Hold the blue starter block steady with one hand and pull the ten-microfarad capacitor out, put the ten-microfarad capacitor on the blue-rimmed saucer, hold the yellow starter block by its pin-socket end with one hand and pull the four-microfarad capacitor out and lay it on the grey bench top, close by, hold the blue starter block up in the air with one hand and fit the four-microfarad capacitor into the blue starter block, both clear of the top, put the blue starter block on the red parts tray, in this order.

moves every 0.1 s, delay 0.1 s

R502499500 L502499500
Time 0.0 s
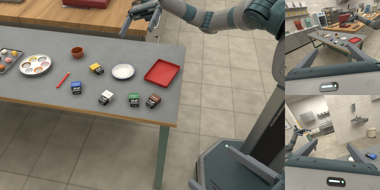C548 R493638454472514405415543531128e587668525 L544636314438523575578504562128e650674275

R500500499501499500500
R498502499502499500500
R494505497505497500500
R489510496509496499500
R483515493513493499500
R478520492517491499500
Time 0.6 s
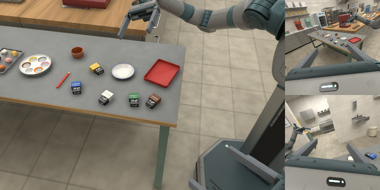C548 R491640454475518405414541531128e583665526 L544636314438523575578504562128e650674275

R473524490520489499500
R470526490522489499500
R469526491523489499500
R470526491524489500500
R476521494520491500500
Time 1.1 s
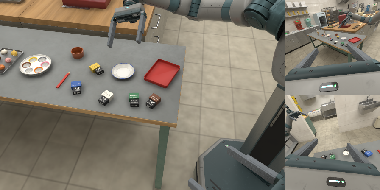C548 R479650450489543410410535528128e565650529 L544636314438524575578504562128e650674275

R485513497e471481493
R494505499e484503490
Re491517487
Re493521486
Re493522485
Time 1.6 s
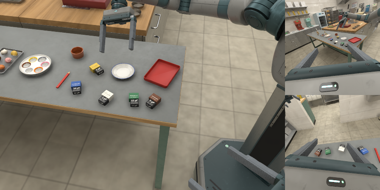C548 R473656448496557418408530526128e554643526 L544636314438523575578504562128e650674275

Re492522484
Re492522483
Re491521482
R500500499501499500460e489517482
R491507497507496501460e479497487
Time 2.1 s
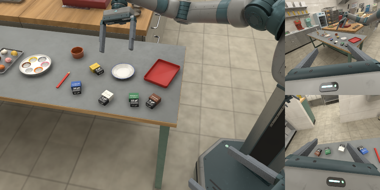C548 R473656448496557418408530526128e552652520 L544636314438524575578504562128e650674275

R481516494514492501460e469474492
R473522493520489501474
R470524493522489502500
R472521496520490502500
R477518498517492502500
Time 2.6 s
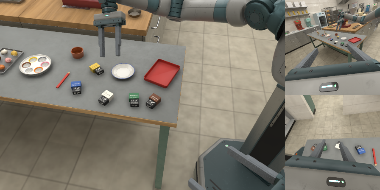C548 R465662445503571430405525521062e540643516 L544636314438524575578504563128e650674275

R480515499515493502500
R481514499514494503500
R482512499513494503500e477481482
R483512499512494503500e477494477
R483511499512495503500
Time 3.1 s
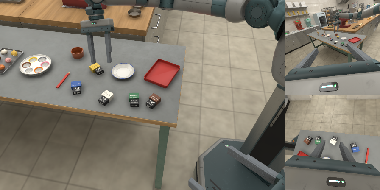C548 R456669444508584447403519515062e529628511 L544636314438524575578504562128e650674275

R480513498514494503500
R476516496517492503500
R472519494519490504500
R468521493521489505500
R466521493522488506500
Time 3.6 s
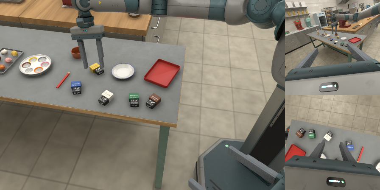C548 R447676443509593466401513508062e519630497 L544636314438524575578504563128e650674274

R465521494523488506500
R465520494523488506500
R465521494523489507500
R467522495522489507500
R470525497519490507500
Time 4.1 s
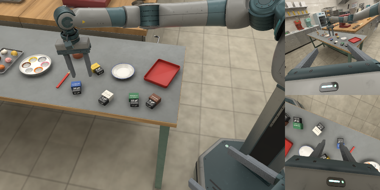C548 R433685440506600496400505494062e508631474 L544636314438524575578504563128e650674274

R475527498516492506500
R483529500511494505500
R491526500
R497521501
R500514501
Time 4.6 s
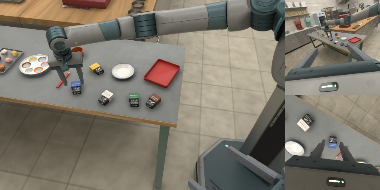C548 R423696440498599516401501484062e504632460 L544636314438523575578504562128e650674274

hold
hold
hold
hold
hold
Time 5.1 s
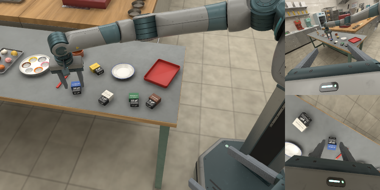C548 R422700440497599517401500484062e504633459 L544636314438523575578504562128e650674275

hold
hold
R503497500
R504497500
hold
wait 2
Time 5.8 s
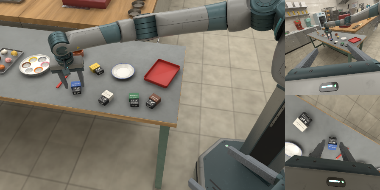C548 R423700440497599517401500484062e505633460 L544636314439523575578504562128e650674275

hold
R502502500501500500500
R502507500
R502515501
R502521502
R502523503
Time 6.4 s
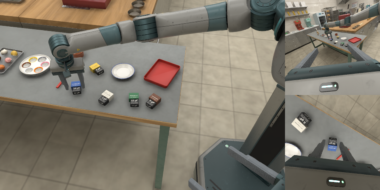C548 R423703440497598517401500484062e505634459 L544636314438523575578504562128e650674275

R501521502
R501516501
R502510501500500500500
R502505501
hold
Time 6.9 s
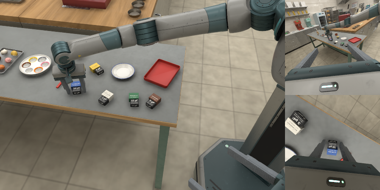C548 R423711441497598518401500484062e505637457 L544636314438523575578504562128e650674275

hold
hold
R502498499500500500460
R502498499500500500460
R502498500500500500460
hold
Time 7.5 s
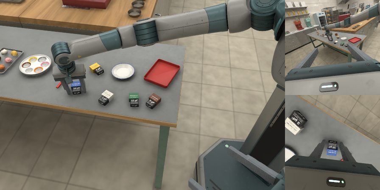C548 R423711441498598518401501484062e505637456 L544636314438523575578504562128e650674275

hold
R502498500500500500460
R502498500500500500490
R502498500500500500490
R502498500500500501490
hold
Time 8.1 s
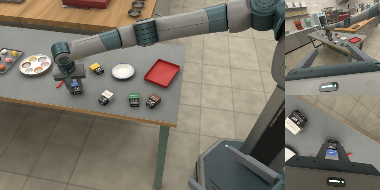C548 R423711441498598518401501484037e505637456 L544636314438523575578504562128e650674275

hold
hold
hold
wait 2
R502493500 L501500501
R502488499 L500501504
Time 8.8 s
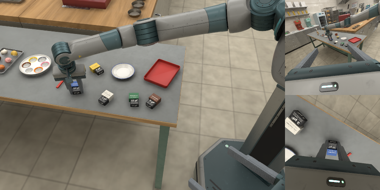C548 R423711441497598518401500484037e505637457 L544636314438523575578504562128e650674275

R504478499500502500500 L499503508499499500500
R507471499500504500500 L499505513499499499500
R512469498500508500500 L498507518498498498500
R518471497500512499500 L496510523498498498500
R524477496500517499500e503501510 L494512529497497497500
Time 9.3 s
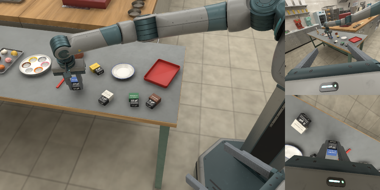C548 R424702440498598518401500489037e505635460 L543639318438525574577504564128e650675276

R528483495500521499500e506506511 L492515533497497497500
R531489494500524500500 L492516537496497497500
R533493494500525500500 L492517539496496496500
R534496493500525499500 L492517540496496496500
R534496493500525499500 L491517541496496496460
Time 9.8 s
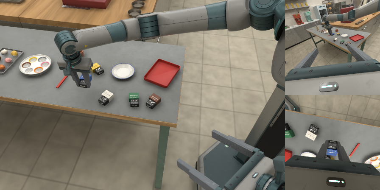C548 R435697438503598518402499519037e508637467 L538645332436532570574503567128e647678280

R533497493500525499500e505500516 L491518541496496496460e483509521
R533497492500526500500e504493519 L491518541496496496460e482509523
R533497493500526500500e504488521 L491518541496496496477e482509524
R534497492499526499500e504487521 L491518541496496496500e481508524
R534497493499526499500e505491519 L491518541496496496500e481507525
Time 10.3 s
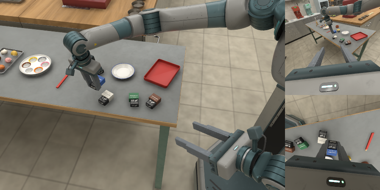C548 R448697436509598516415499552037e510637475 L534653348434539564571503571069e641681288

R534497492499526499500 L492518541496496496500e480507526
R534497492499526499500 L491517541496496496500e480506528
R534497492500525499500 L491517541497496496500
R533496492500525499500 L491517541497496495500
R533497492500525500500 L492518541496496495500
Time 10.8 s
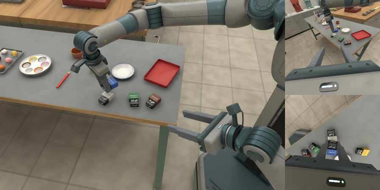C548 R461696433514598511438500579037e513635484 L529660365434546559567502574069e633684298

R533497492500526500500 L492518541496496495500
R533497492499526500500 L492518541496496496500
R533497492499526499500 L492518541497496496500
R533497492499526499500 L491517541497496496500
R532497492500525499500 L491517541497496495500
